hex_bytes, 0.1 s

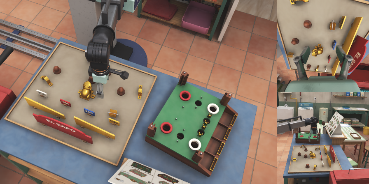R -107 992 600, 0 100 0, -16 0 -99, 79. Base. Camera 1147, 3 86 50, 100 -4 0

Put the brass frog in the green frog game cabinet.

7067B98767FD7FF8992D6800800800
